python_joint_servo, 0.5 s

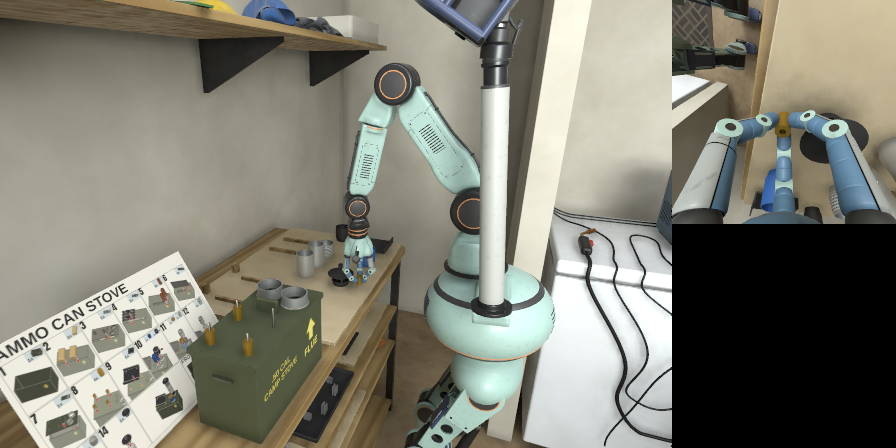R joints 1 25 138 -25 14 39, 309 -29 53, -2 -10 -99, 97 -26 1, 13, tips 0 -15 146, 12 7 146, -12 7 146. Torso joints 303. Base. Camera -66 1107 659, 35 -87 -34, -93 -37 0
arm.servo_j([0.011, 0.432, 2.408, -0.442, 0.239, 0.681])
arm.gripper.move(0.013)
arm.move_thumb(0.000, -0.015, 0.146)
arm.move_index(0.012, 0.007, 0.146)
arm.move_middle(-0.012, 0.007, 0.146)
torso.move(0.303)
base.move(0.000, 0.000, 0.000)

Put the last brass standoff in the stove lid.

arm.servo_j([-0.260, 0.259, 2.377, -0.241, 0.476, 0.837])
arm.gripper.move(0.000)
arm.move_thumb(0.000, -0.005, 0.141)
arm.move_index(-0.001, -0.001, 0.139)
arm.move_middle(-0.001, 0.000, 0.139)
